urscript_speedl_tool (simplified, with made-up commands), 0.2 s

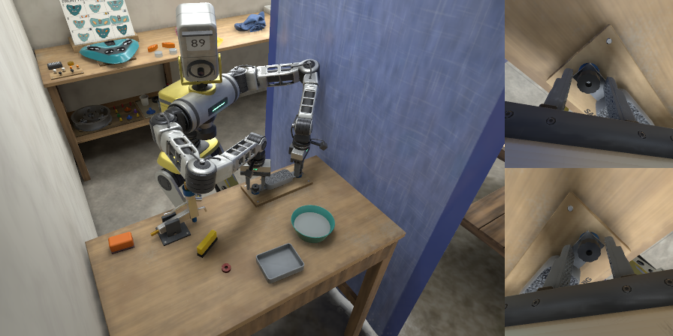R 17 934 1013, 0 100 0, -100 0 7, 44. L 195 933 1115, 0 100 0, -40 0 -92, 44. Base. Camera 1801, 0 64 77, 100 -1 0

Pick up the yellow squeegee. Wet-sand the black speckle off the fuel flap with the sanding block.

right: speedl(in_tool([0.000, 0.000, -0.064, 0.00, 0.00, 0.00]), a=5)
right: rq_move(153)
left: speedl(in_tool([0.004, -0.001, -0.043, 0.00, 0.00, 0.00]), a=5)
left: rq_move(152)
set_base([0.000, 0.000, 0.00])
